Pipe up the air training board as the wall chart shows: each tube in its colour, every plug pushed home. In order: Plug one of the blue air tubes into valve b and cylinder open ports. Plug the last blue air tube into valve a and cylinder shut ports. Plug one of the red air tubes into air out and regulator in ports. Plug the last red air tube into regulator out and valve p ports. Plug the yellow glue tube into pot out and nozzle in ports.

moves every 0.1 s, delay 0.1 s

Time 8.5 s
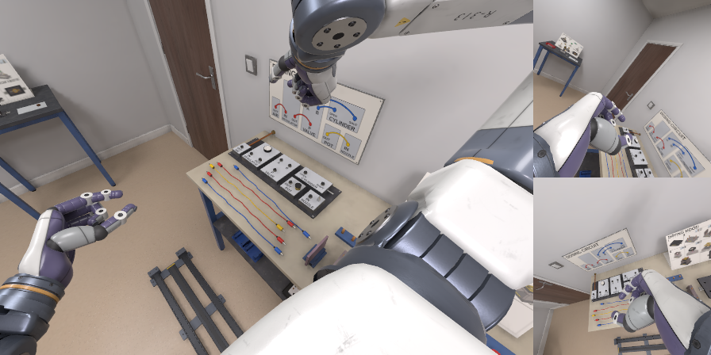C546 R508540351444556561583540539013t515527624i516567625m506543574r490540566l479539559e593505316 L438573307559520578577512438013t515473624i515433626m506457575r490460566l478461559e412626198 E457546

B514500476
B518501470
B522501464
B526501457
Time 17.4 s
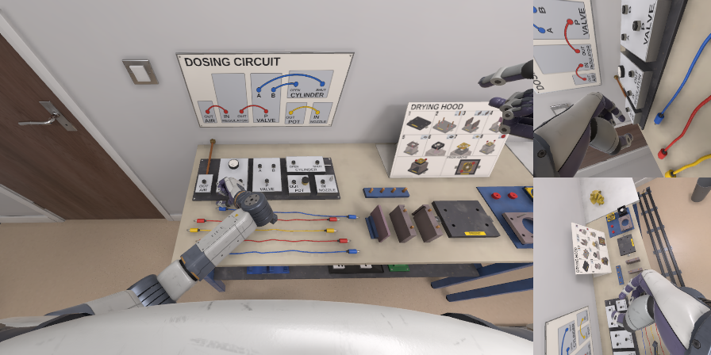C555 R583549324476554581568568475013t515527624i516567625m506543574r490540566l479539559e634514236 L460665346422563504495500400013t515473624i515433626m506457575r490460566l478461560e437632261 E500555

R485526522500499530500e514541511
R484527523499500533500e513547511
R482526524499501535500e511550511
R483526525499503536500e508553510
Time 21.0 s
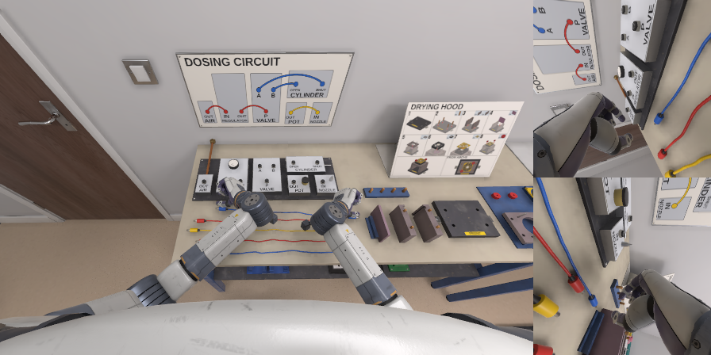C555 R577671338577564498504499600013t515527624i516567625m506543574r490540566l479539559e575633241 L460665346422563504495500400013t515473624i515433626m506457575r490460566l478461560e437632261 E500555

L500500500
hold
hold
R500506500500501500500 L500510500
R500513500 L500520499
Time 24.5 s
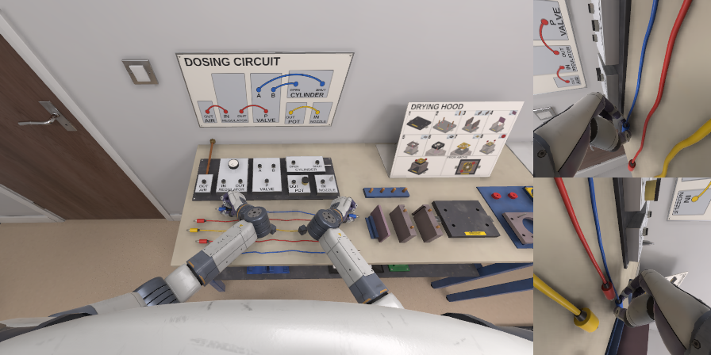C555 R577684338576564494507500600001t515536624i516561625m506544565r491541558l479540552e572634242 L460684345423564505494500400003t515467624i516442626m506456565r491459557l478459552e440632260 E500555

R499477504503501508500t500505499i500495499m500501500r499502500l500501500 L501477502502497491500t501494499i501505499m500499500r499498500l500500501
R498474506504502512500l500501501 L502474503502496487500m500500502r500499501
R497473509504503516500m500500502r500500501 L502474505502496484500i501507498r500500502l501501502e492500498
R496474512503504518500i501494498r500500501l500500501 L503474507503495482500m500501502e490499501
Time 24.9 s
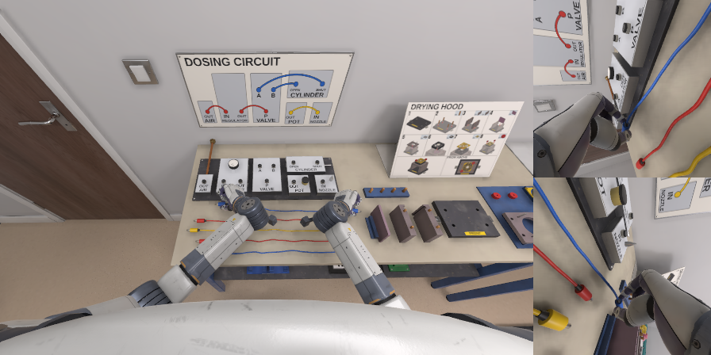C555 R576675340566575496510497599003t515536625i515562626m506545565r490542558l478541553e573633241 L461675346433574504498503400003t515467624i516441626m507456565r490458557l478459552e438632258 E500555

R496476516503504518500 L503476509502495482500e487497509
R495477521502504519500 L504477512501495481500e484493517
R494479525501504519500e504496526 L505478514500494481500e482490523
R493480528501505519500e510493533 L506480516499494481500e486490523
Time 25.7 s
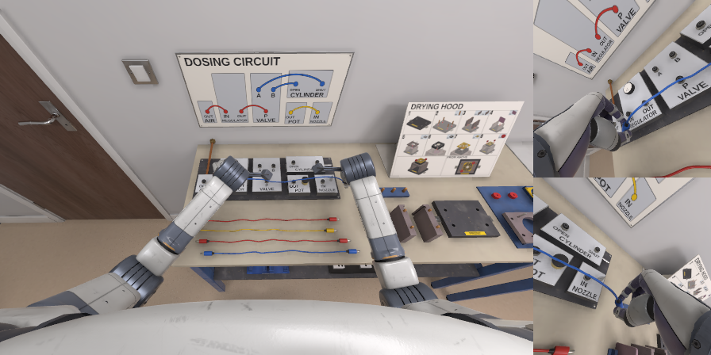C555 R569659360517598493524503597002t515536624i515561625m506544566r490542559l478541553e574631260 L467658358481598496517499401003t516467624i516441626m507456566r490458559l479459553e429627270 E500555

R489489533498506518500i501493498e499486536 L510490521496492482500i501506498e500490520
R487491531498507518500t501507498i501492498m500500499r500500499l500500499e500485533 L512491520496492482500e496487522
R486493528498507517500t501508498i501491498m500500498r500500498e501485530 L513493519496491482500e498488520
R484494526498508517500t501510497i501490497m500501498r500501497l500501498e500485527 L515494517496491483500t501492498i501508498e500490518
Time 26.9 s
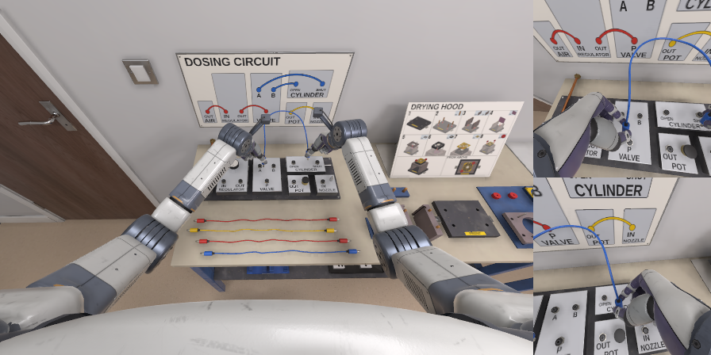C555 R537653387446584499541527587002t515536624i516562626m507544565r490542557l478541553e573618286 L498654381553585498541472413003t516466624i516441626m507455565r490458558l478459552e436617290 E500555

R479516512517502504500t500509497i501490497m500500499r500501499l500501499e498508488 L520516520518497497500t501488497i502512496
R487519512518501502500t501510497i502489497m500501499e497508488 L512519516518499498500r500500499
R494519510516500500500t501511497m500501498e501505491 L506519511516500499500t501488496m500500499
R499517507512500500500t501512496i502488496r500500499l500500499e503503494 L501516508512500500500
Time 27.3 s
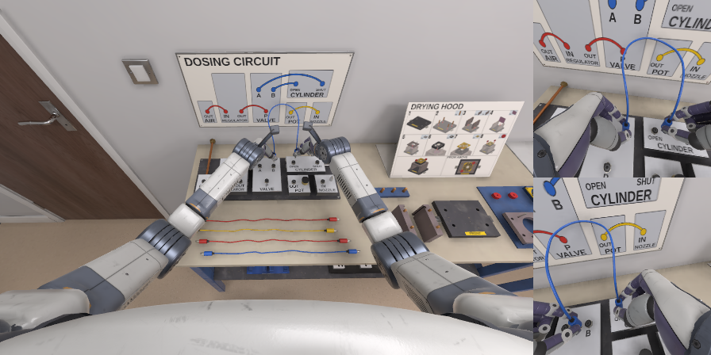C555 R529660393442579520542509590002t515536624i516561626m507545564r490543557l478542552e572621283 L506660389557580519542491410003t516466624i516441626m507455563r490457556l478458551e443619288 E500555

R501513504508500500500e500502496 L500514504508500500500
R501510502t501508497i501491497e498501498 L500510502t501491497i502511496
R500505501t500505499i500495499m500500501l501500500e498500500 L500505501t500494499i501507498
Rm500499502r500500502l501499501e499500500 Lt500495499i501506499m500500502r500500501l501501501
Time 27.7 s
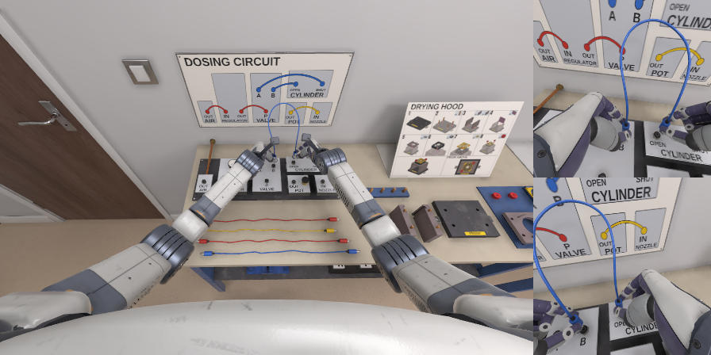C555 R529665395442577527542500591003t515535624i515561626m507545563r490543556l478542551e572622281 L506665391557578526542499409003t516467624i516442626m507455563r490457556l478458551e445620285 E500555

Rm500499503l501499502 Lm500500503r500501502
R500500500i501494498r500499502 Li501506498l501501502
Lm500501502
hold
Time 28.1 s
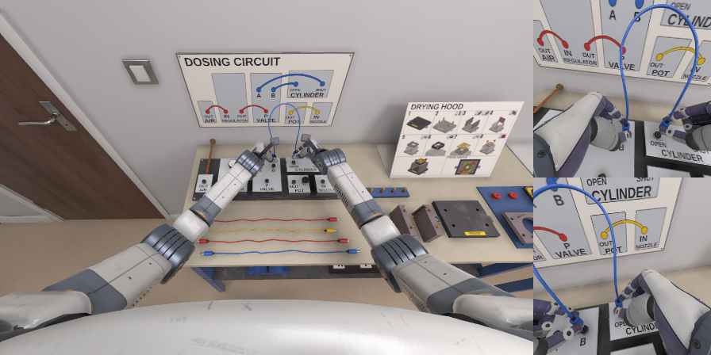C555 R529665395442577527542500591002t515536625i515561626m507544566r490542559l479541553e572622281 L506665391557578526542499409003t515467625i516441626m507456566r490458558l479460553e445620285 E500555

hold
hold
hold
hold
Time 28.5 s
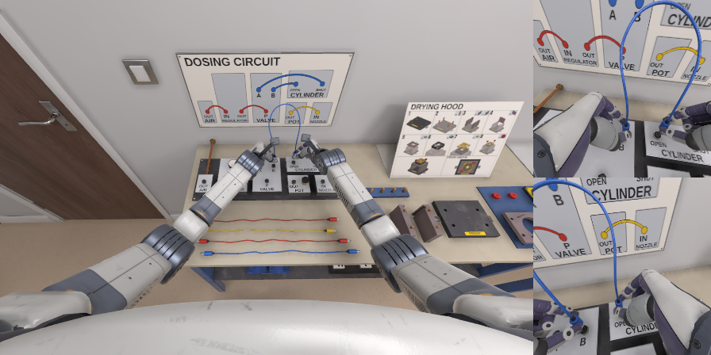C555 R529665395442577527542500591002t515535625i515561626m507544566r490542559l479541553e572622281 L506665391557578526542499409003t515467625i516441626m507456566r490458558l479460553e445620285 E500555

hold
hold
hold
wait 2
R500505499501500500500 L499504500501500502500
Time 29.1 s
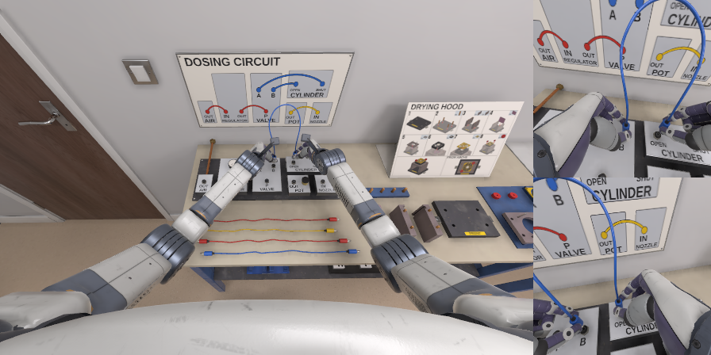C555 R529665395442577527542500591002t515535625i515561626m507544566r490542559l479541553e572622281 L506665391557578526542499409003t515467625i516441626m507456566r490458558l479460553e445620285 E500555

R500509498 L499508499501500503500
R500510498 L499510498501500502500
R500508499 L499509499501500501500
R500507500 L500507500
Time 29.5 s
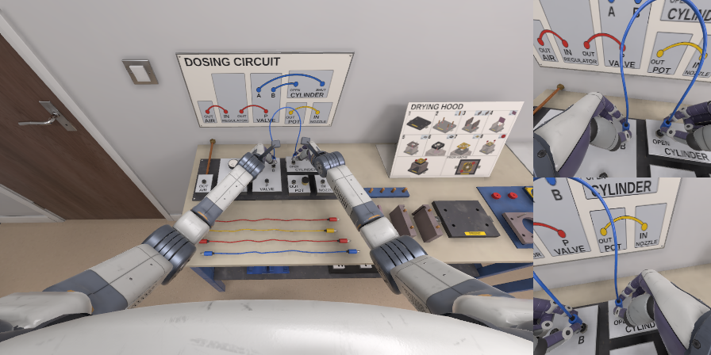C555 R529668395442577527542499591002t515535625i515561626m507544566r490542559l479541553e572622281 L506668391555579527542502409003t515467625i516441626m507456566r490458559l479460553e446621285 E500555

R499506500 L500505500
hold
hold
hold
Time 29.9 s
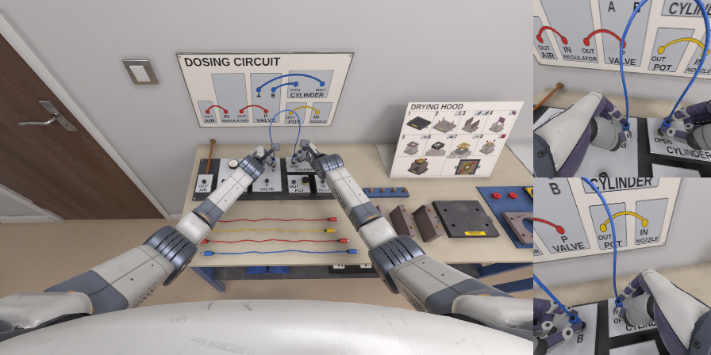C555 R529670395442576528542499591002t515535625i515561625m507544566r490542559l479541553e571622281 L506670391555579528542502409003t516467624i516441626m507456566r490458558l479460553e447621285 E500555

hold
hold
Rt501506498m500500501l500500501 Lt501493498i501507498r500500501
Rt501508497i501493498 Lt501491497i501508497m500499499r500499500
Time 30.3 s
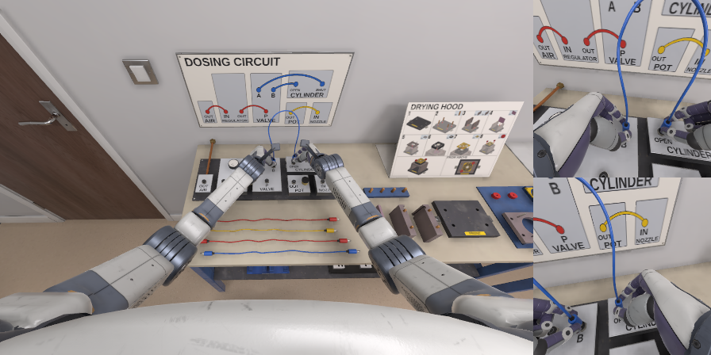C555 R529670395442577528542499591002t515535625i516561625m507544566r490542559l479541553e571622281 L505670391555579528542502409003t516467624i516441626m507456566r490458559l479460553e447621285 E500555

Rt501506498i501494498m500500499l500501500 Lt500493498i500507498r500499499l500499499
Rm500500499 Lt500494498i501506498r500500499
Rm499500500l501500500 Li501507498m500500501r500501500l500500501
R500501500t501510497i501489497l500499500 L501501500t500488496i502513496
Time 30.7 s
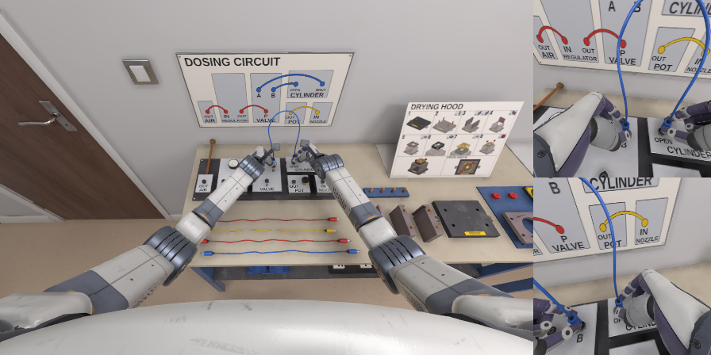C555 R529670395442577528542499591002t515536624i516561625m507544566r490542559l478541553e571622281 L505670391555579528542502409003t516466624i516441626m507455566r490458558l478459553e447621285 E500555

R500502501t501516495i502483495r499501499l500500499 L501502500t501483494i503517494m500500499r500500499l501500500
R500503501t502517494i503483494m500501498r499501498 L501503499t501482494i503518494m500500498r500499498l500499498
R500504500t502519493i504481493l500501498 L501504498t502479492i504521491m500500497
R500505499t502523491i504477491m500501498r500501498 L501505498t502476490i504525489
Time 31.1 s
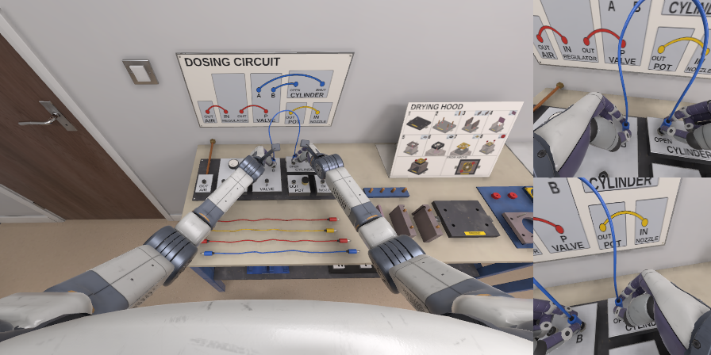C555 R529670395442577528542499591001t516536624i516560625m506545565r490542558l478541553e571622281 L506670391555579528542503409002t516465624i517441626m507455565r490458557l478458552e447621285 E500555

R500506499t502526489i503474489 L501506499t503473488i502529486r499499499l500500499
R500508500t503529486i504471486m500500499 L501507500t504470486i500531483
R499510500t504532484i506468483 L500510499t507467484i505535481
R499509500500500500500t505534482i505466481 L500512498
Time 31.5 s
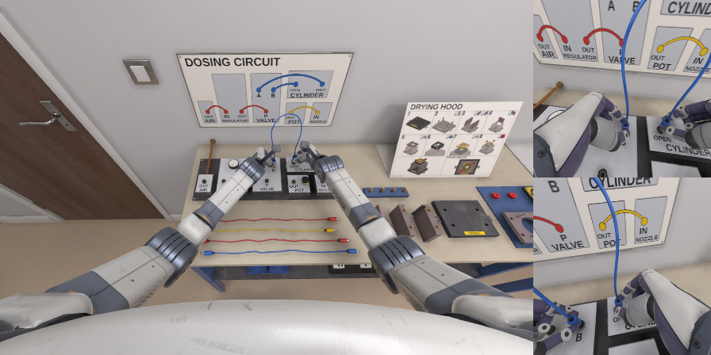C555 R529671395442576528542499591001t515537624i518560626m506545563r490543556l478542551e571622281 L506670391555578528542503409001t514464623i517442626m507455563r490457556l478458551e447621285 E500555

R499510499t504533483 L501512497
R499512498i507466482 L500514496t507467483i507535481
R499513497 L500516496
R499514497 L501517496
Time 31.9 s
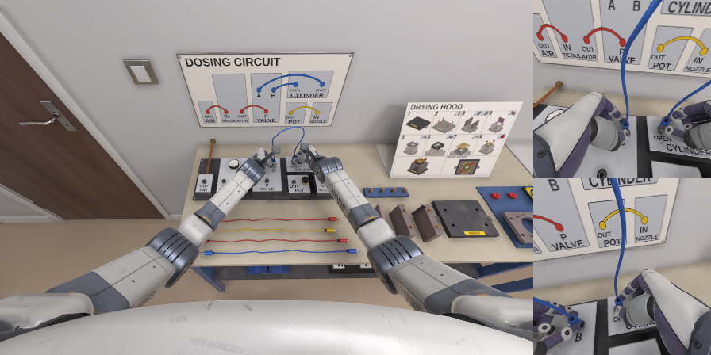C555 R529672396442576529542498591000t516538624i516560625m506545563r490543556l478542551e570623282 L506671391556578529542504409000t515464623i516441626m507455563r489457556l478458551e448622285 E500555

R499516497 L501518496t504468484i507537479
L501518496
R499513498
R499509498 L500513497
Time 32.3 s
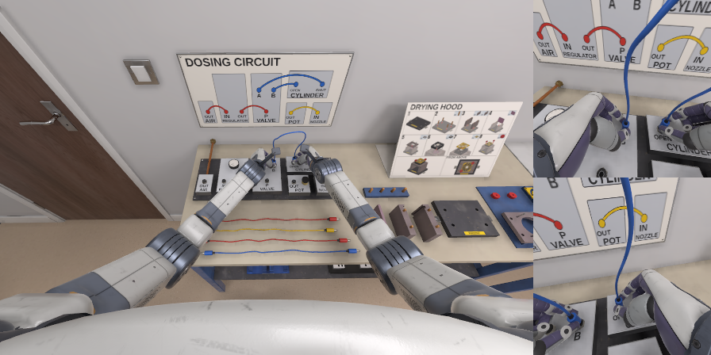C555 R529673395442576530542497591000t516538624i516561625m506545563r490543556l478542551e570623282 L506672391556578530542504409000t516463623i516440626m507455563r489457556l478458551e448622285 E500555

R499504499 L500509498
R500503500 L500507498
hold
hold
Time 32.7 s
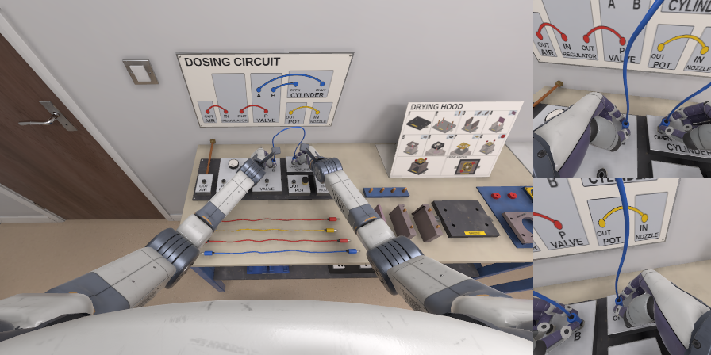C555 R529673395442576529542498591000t516538624i516561625m506545563r490543556l478542551e570623281 L506672390555578529542504409000t515463623i516440626m507455563r489457556l478458551e448622284 E500555

hold
hold
hold
hold
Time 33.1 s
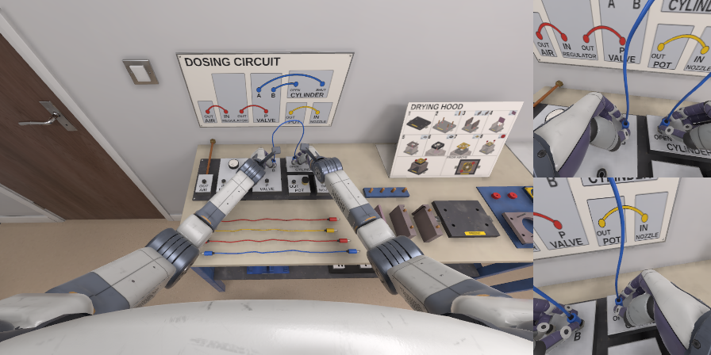C555 R529673395442576529542498591000t516538624i516561625m506545563r490543556l478542551e570623281 L506672390555578529542503409000t515463623i516440626m507455563r489457556l478458551e448622284 E500555

hold
hold
L501511497
L501513497
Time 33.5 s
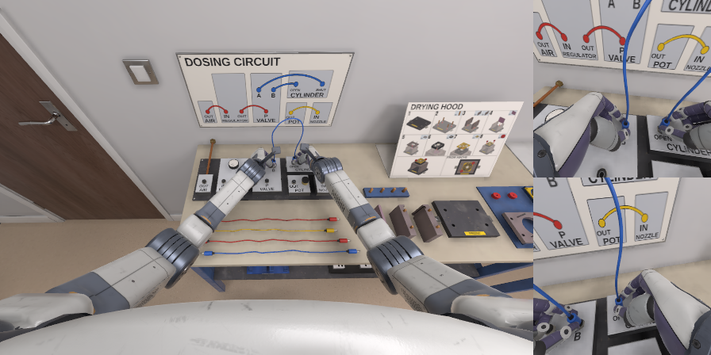C555 R529673395442576528542498591000t516538624i516561625m506545563r490543556l478542551e570623281 L506672390555578529542503409000t515463623i516440626m507455563r489457556l478458551e448622284 E500555

L500516496
L500518495
L501518495
hold
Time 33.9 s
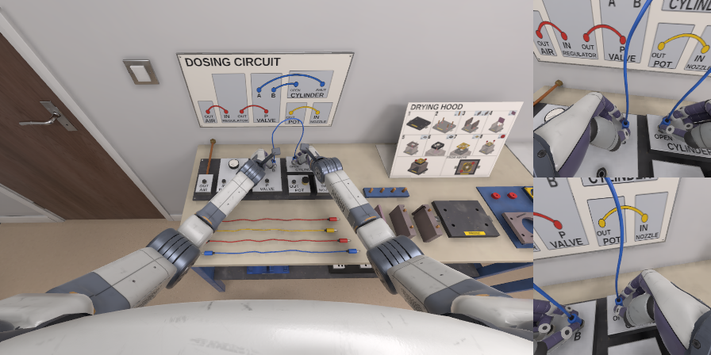C555 R529673395442576529542498591000t515538624i516561625m506545563r490543556l478542551e570622281 L506673391556578529542504409000t515463623i516440626m507455563r489457556l478458551e449622284 E500555

L502514496
hold
L501514497
L500514497
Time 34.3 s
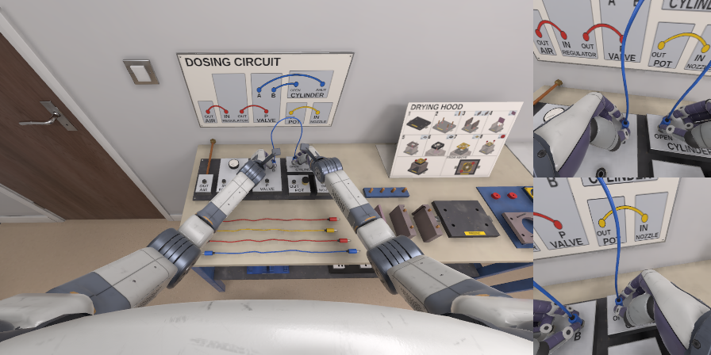C555 R529673395442576529542498591000t515538624i516561625m506545563r490543556l478542551e571622281 L507673391556578529542504409000t515463623i516440626m507455563r489457556l478458551e449622284 E500555

L500514496
L500514495
hold
L501513496
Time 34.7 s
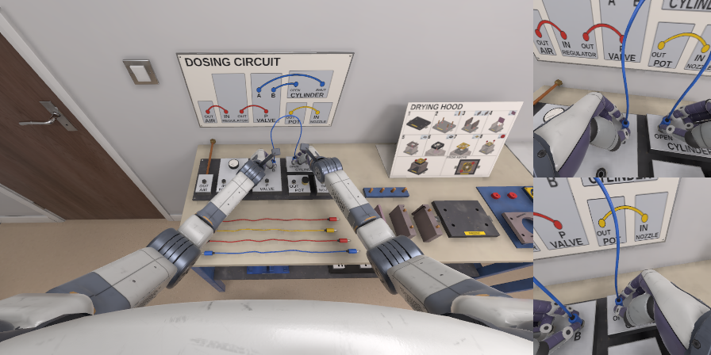C555 R529673395442576529542498591000t515538624i516561625m506545563r490543556l478542551e570623281 L506673391556578529542504409000t516462623i516440626m507455563r489457556l478458551e449622284 E500555

L501509497
Rt503531484i507465481 L501506498
L501506498
hold
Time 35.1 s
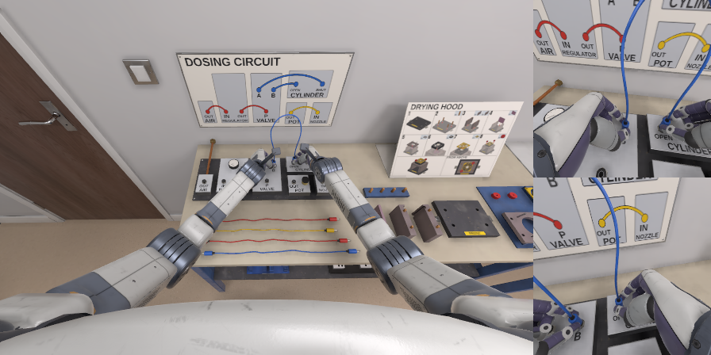C555 R529673395442576529542498591000t515538624i516561625m506545563r490543556l478542551e570623281 L506673391555578529542503409000t515463623i516440626m507455563r489457556l478458551e449622284 E500555

hold
R500503499t501517494i503481493 L501505497t502484494i503520492
R500502499t500499500i500499500 L501503497t500499500i500501500
Rt500498500i500502500 L501502498t500502500i500498500
R500501499t500496500i500504500 Lt500504500i500497500
Rt500490500i500507500m500500502r500499502l500499501 L500501499t500510501i499494499m500500502r500501502l500501501
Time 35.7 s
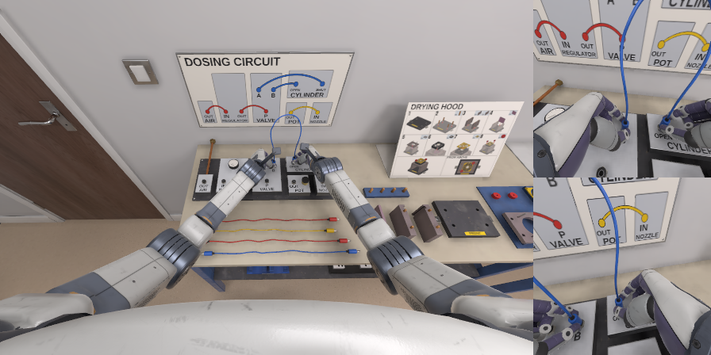C555 R529673394442576528542499591004t515536624i516564626m506545563r490543556l478542551e570623280 L506673390555579528542503409003t515464623i516436627m507455563r489457556l478458551e448622283 E500555

R499499500i500507499m500501504r500500504l500500503 L500499499i499495498m500501505r500500504l500500503
Rt500494500i499502499m500500505r500498505l500499504 L500498500m500500506r500501504l500501504
R500498500i499498500m500500506r500499503 L499498500i500500499m499500506
R503495499m500499504r500497504l501498504 L497495500i500501500m499500506r501503504l501502504e493500501
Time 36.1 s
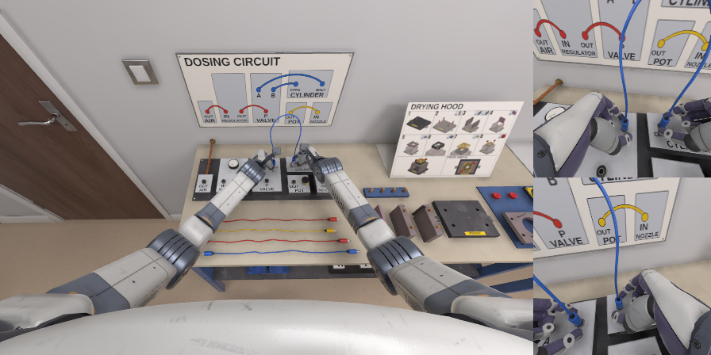C555 R529673394442576528542499591016t515527624i515570625m506545567r490542560l478541554e570623280 L506673389555579528542502409014t515473624i515431625m507456568r490458560l478459554e448622283 E500555

R508491496 L493491497m500500502
R513485490500500499500m500500502r500499503l501499503 L488484492499500502500m500500502r500501504l501501503
R517479484499499497500m500500502 L483479484499500503500i500501500m500500502
R518477474498498494500m500500502r500501501e527503479 L480477475499501506500l501500502
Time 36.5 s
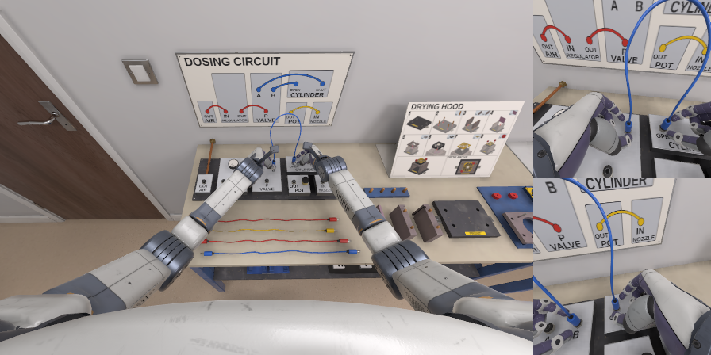C555 R533668391443577528542499591015t515526624i515568626m506544571r490539564l479539559e576624275 L502668387553580527542502409014t515473624i515432625m506456573r490460565l478461558e441624280 E500555

R518478465498498491500m500500502r500501501l500500501e530503474 L478478466498502508500r500500501
R517483456498497488500 L479482459497503511500
R514486452497496487500m500499501r500500501 L481486454496504513500e471505479
R513488450496496486500 L482489451496504514500e473503480
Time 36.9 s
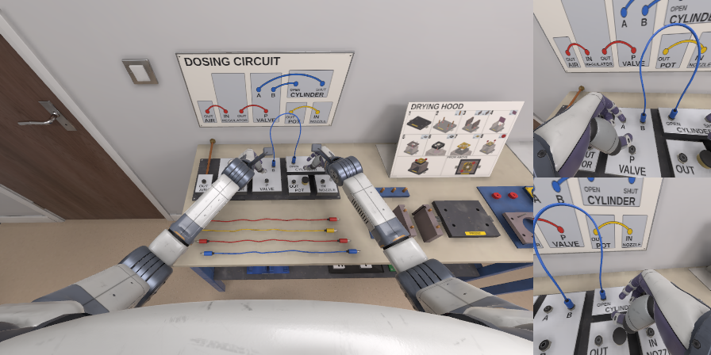C555 R540660379452584525540496592015t515526624i515567626m506544573r490540566l478539560e585625267 L494660375545586524540505409014t515473624i515432625m506456574r490460566l479461560e432626274 E500555

R513488449496496485500 L482489450496504515500e475502480
R513489448496496485500 L482490450496503515500e478501480
R513489448496496485500 L482489451496503515500
R513490450496496485500 L482490451496504515500
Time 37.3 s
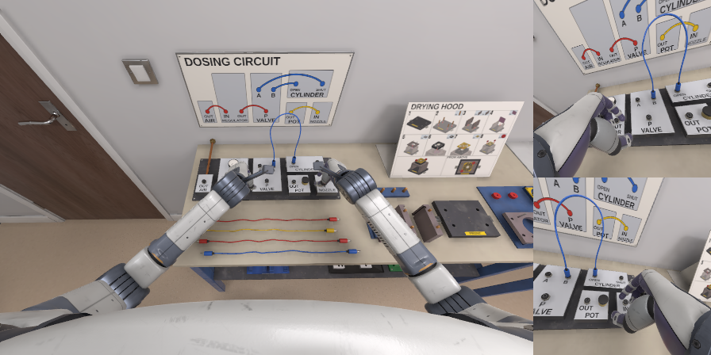C555 R547655354472594517533492594014t515526624i515567626m506543574r490540566l478539560e598623251 L485655351525595517534508406014t515473624i515432625m506456574r490460566l479461560e419627263 E500555

R513491452496496484500 L482491453496504515500
R513494455496495484500 L482495456496504515500
R513498460496495483500 L482499462495503516500e486497492
R513504467496496482500 L481504468495503517500
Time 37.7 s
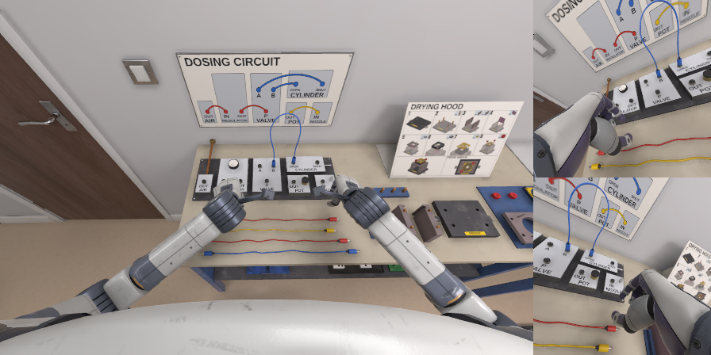C555 R552652337490599513526490596014t515526624i515567626m506543574r490540566l478539560e604620243 L478652334508599512528510404014t515473624i515432625m506456574r490460566l479461560e414627257 E500555

R513509474496496482500 L482508475495504518500
R513511478495495482500 L482511478495504518500
R512512479495495482500 L482512479495504518500
R512513479496496482500e505496497 L481513479495504518500
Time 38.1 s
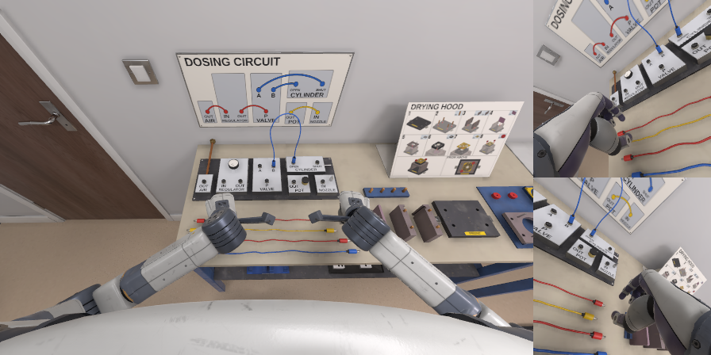C555 R559654324515599507518490598014t515526624i515567626m506543574r490540566l478539560e608618239 L469654322484599506521509403014t515473624i515432625m506456574r490460566l479461560e410626255 E500555

R512513478496496482500e505497497 L481513480495504518500
R512513479496495482500 L482513480496504518500
R512514480496495482500 L483514481496504517500
R511515482496496482500 L485515482496504516500
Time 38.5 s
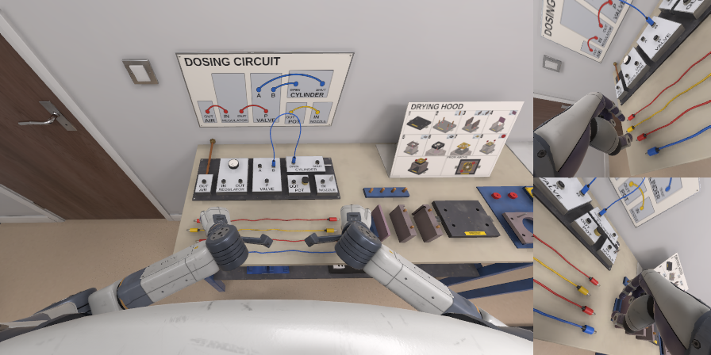C555 R565659315539592504509492599014t515526624i515567626m506543574r490540566l478539560e610616237 L460659313459591501513507401014t515473624i515432625m506456574r490460566l479461560e407625254 E500555

R509518484496497483500 L487518485496503516500
R505521488496497485500 L491520488496503516500e509506490
R503522491497496485500 L495522491496503514500e514509484
R502521494497497487500 L498521494497503512500e516509483
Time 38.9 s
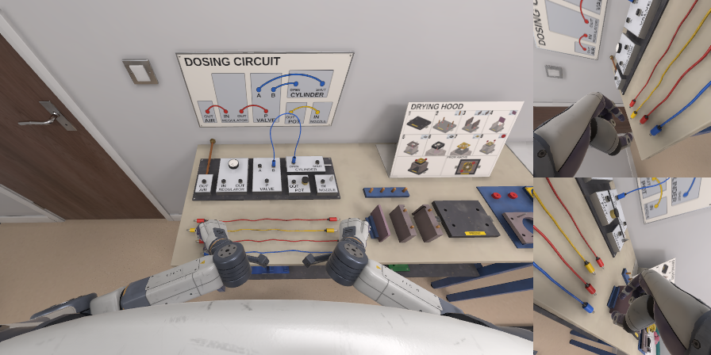C555 R570666308560580502502496600014t515526624i515567626m506543574r490540566l478539560e608618236 L454666306439579499506504400014t515473624i515432625m506456574r490460566l479461560e408626251 E500555

R501519495498498490500 L499519496498502510500e515508486
R500513498498498493500 L499514497498502507500e511506489
R500509499499498495500 L499508498499501504500e507504491
R500504500 L500504499
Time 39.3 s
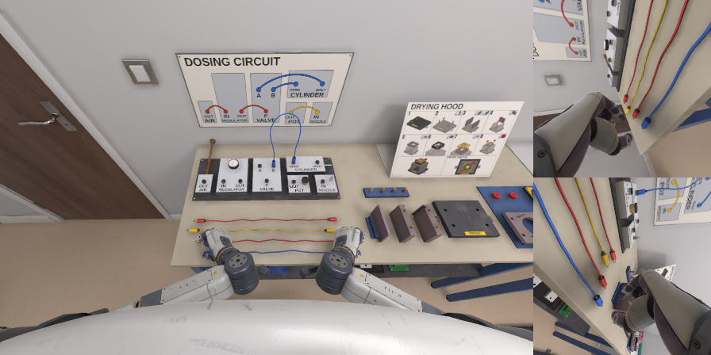C555 R570673306572569502497500600014t515526624i515567626m506543574r490540566l478539560e604621236 L453674304428569498503500400014t515473624i515432625m506456574r490460566l479461560e414629244 E500555

L500501500500500501500
L500500500
hold
hold
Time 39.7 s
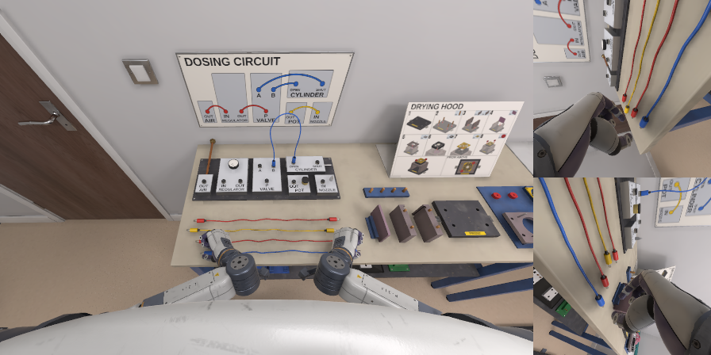C555 R571674306573568502497500600014t515526624i515567626m506543574r490540566l478539560e604621236 L453674304427568498503500400014t515473624i515432625m506456574r490460566l479461560e415630244 E500555

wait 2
R504507500500501500500 L500507501e504502492
R508515500 L500514501500501500500e507503487
R510520500500501500500 L501519499e506503489
R509520500500501500500 L501519500
